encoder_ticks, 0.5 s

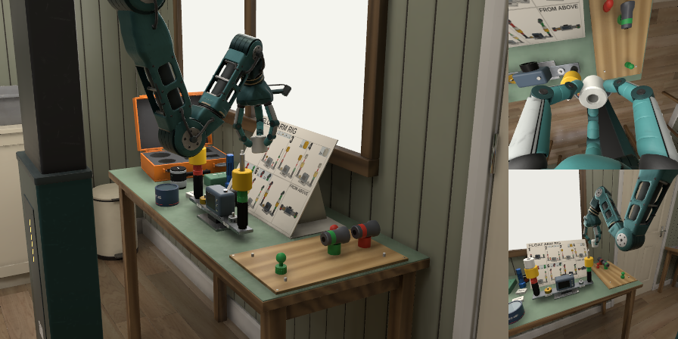R joints -8 11 132 22 -113 147, 410 64 279, 3 -14 -99, -60 -79 9, 36, tips 0 -26 152, 23 13 152, -22 13 152. Torso joints 767. Base. Camera -346 -1297 635, 46 85 -27, 88 -48 0
1956,2174,3554,2296,767,3718,36,0,-26,152,23,13,152,-22,13,152,767,0,0,2048

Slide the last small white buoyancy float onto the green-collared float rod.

1862,2160,3643,2216,775,3952,21,0,-16,148,10,6,146,-9,5,146,767,0,0,2048
